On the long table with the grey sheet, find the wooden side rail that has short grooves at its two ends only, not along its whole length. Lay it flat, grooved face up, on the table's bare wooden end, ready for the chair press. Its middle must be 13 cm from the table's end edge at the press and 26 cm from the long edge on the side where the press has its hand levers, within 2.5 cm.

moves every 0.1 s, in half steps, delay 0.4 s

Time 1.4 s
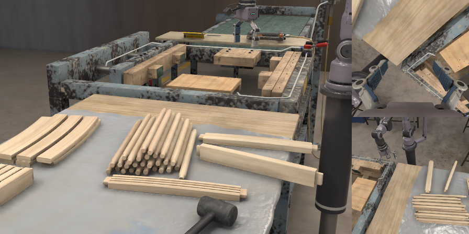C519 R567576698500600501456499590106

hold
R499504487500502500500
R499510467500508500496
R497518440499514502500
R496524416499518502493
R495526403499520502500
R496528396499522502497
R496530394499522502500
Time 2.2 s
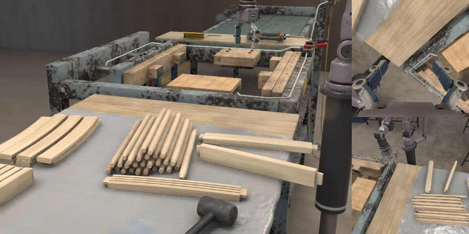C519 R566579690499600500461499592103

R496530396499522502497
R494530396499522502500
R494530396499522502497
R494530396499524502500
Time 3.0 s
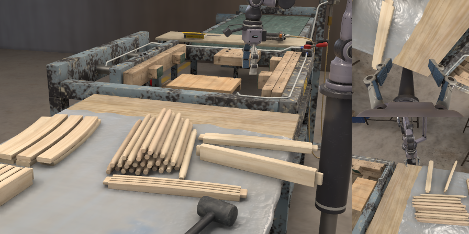C519 R564591646497600502493498600090

R494528396499522502497
R493528397499522502500
R494530396499524502497
R494530396497524501500
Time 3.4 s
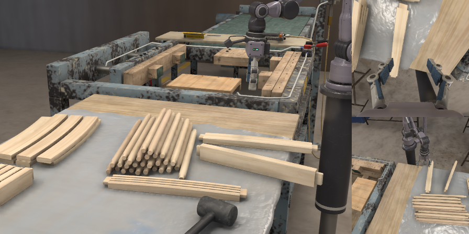C519 R562598623495600502510498600084

R494528396497522501497
R494528396499522502500
R494530396498522504497
R493530397498522504500
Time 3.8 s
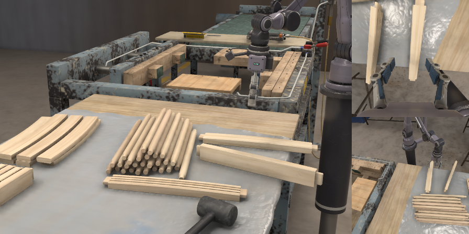C519 R561604600494600503527498596078

R494528400499522502500
R495524413499518502500
R496518436497514501500
R498510462497508501500
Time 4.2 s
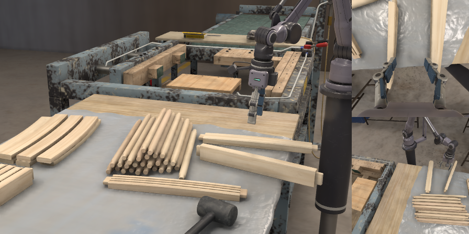C519 R559611577493600504542499591072

R500504485
R499500497500500500500
hold
hold
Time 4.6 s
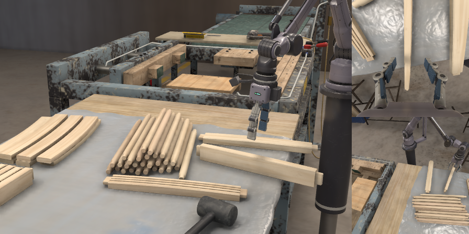C519 R559615563493600505552500585072

R500500500
R500504500500500500497
R500516500
R501532498500500500497
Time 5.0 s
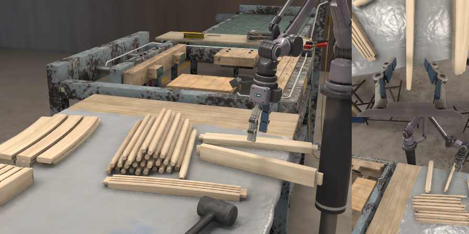C519 R559615563493600505552500585072

R502546496
R502552496
R501550498
R501544498500500500493
R501536498
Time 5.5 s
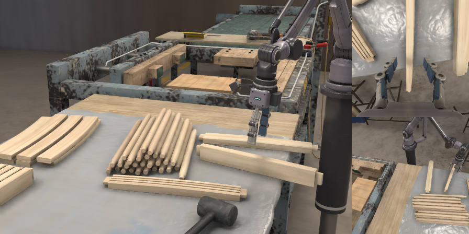C519 R559620562493600505552500585067

R500528500
R500516500
hold
hold
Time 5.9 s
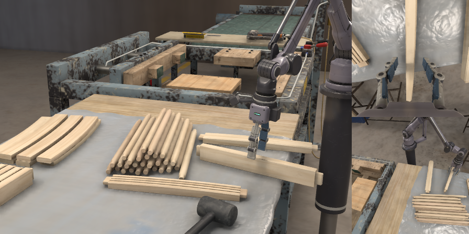C519 R559630562493600505552500585060

R500500500500500500460
R500500500500500500460
R500500500500500500460
R500498500500500500467
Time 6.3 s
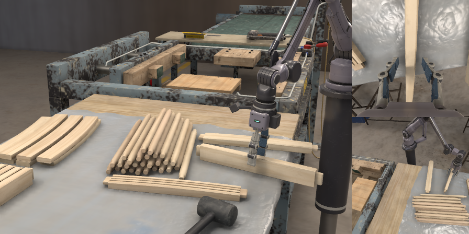C519 R559633562493600505552500585060

hold
hold
hold
hold
